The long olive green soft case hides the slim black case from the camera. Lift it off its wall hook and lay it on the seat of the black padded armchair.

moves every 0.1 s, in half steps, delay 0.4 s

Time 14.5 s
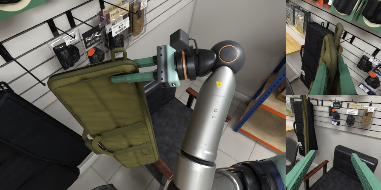C552 R642639355405516526526499596080e747680322 L482572326405528515503462592018e522602265

L532516572484530499500
L532510572485534501500
L534508573487534505500
L537508575488534508500
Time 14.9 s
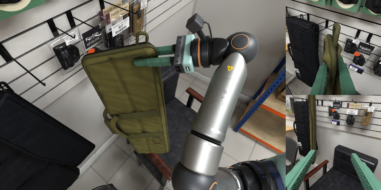C552 R642639355405516526526499596080e747680322 L495577344411534530523475594017e524598273

L541508578491536506500
L543508577492536507500
L546510573494536509500e489510532
L550510574496536509500e487512534
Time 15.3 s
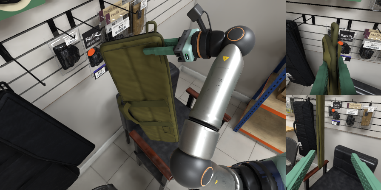C552 R642639355405516526526499596080e747680322 L501581361420539546545486588017e524598279

L554512573498536510500
L562514572498536510500
L569520572499536512500
L571528570501536513500
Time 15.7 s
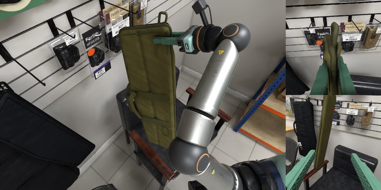C552 R642639355405516526526499596080e747680322 L510585378433539563567495574017e523599286

L570536566502534511500
L568544563502530511500
L566556557502524511500e497516536
L561566550502518509500e491526545
